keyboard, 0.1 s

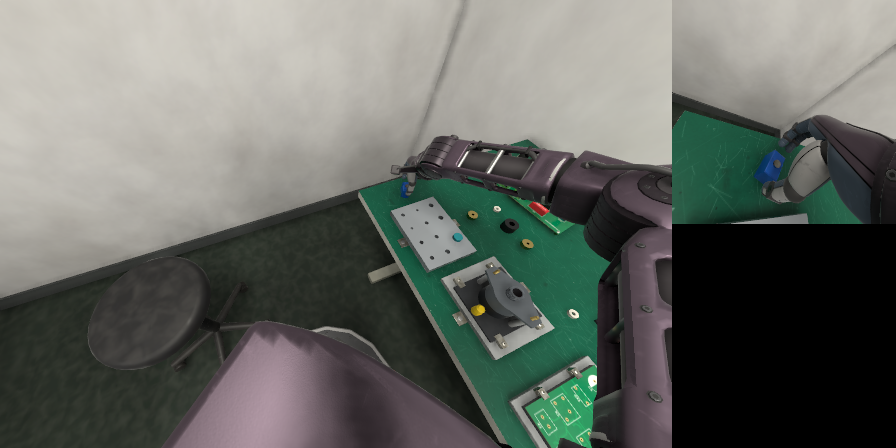R 199 464 431, 0 100 0, 11 0 99, 48, tips 12 9 104, 19 69 105, 5 69 105, -8 34 56, -18 33 50. Base. Camera 1255, 0 84 54, 100 0 0

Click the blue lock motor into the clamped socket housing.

> f4
